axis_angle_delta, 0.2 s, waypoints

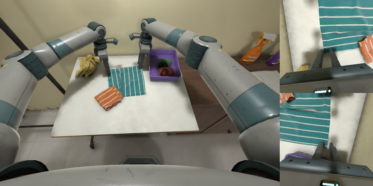R 763 2 850, -7 19 -98, 99 11 -5, 28. L 717 215 846, -5 -1 -100, -97 -25 5, 27. Base. Head 0 56. Camera 129 1 1445, 55 0 -83, 0 -100 0

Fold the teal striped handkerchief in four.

right position: 0.0 0.0 -0.3; rotation: -0.50 -0.83 -0.24 0.2
left position: 0.0 0.0 -0.3; rotation: -0.39 -0.85 -0.36 0.2
base: 0.0 0.0 0.0
head: 0.1 -0.2
